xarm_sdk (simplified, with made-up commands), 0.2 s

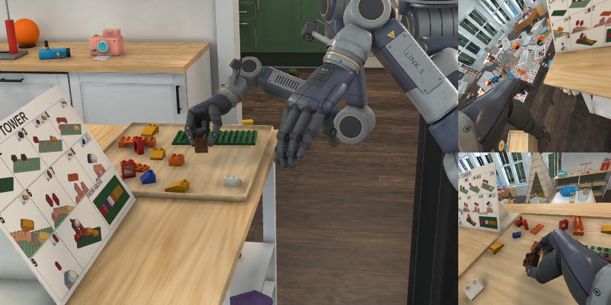R 444 -218 59, 23 69 -68, 95 -31 0, 15, tips 15 25 124, 16 67 125, 6 45 63, -10 43 56, -22 42 50. L 369 346 231, 0 0 -100, -91 -42 0, 96, tips 15 12 123, 21 -106 124, 4 -106 125, -13 -107 122, -28 -104 102. Base. Camera 714 1312 617, -20 -91 -36, -97 23 -4
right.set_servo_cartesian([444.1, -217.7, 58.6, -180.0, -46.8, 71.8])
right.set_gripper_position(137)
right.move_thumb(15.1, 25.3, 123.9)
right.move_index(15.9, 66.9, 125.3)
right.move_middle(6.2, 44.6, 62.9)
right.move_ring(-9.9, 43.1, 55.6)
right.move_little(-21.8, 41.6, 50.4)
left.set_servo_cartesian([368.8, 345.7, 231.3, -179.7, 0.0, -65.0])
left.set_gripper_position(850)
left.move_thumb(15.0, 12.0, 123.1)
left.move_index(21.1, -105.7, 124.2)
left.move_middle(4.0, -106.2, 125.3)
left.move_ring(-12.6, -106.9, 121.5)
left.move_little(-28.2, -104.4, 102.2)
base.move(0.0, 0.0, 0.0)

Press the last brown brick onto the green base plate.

right.set_servo_cartesian([432.4, -216.3, 42.8, -179.8, -49.8, 75.2])
right.set_gripper_position(3)
right.move_thumb(17.1, 37.3, 121.9)
right.move_index(16.9, 54.9, 122.3)
right.move_middle(6.2, 44.7, 62.8)
right.move_ring(-10.0, 43.3, 55.5)
right.move_little(-21.4, 41.6, 50.4)
left.set_servo_cartesian([368.8, 345.0, 231.5, -179.7, 0.0, -65.0])
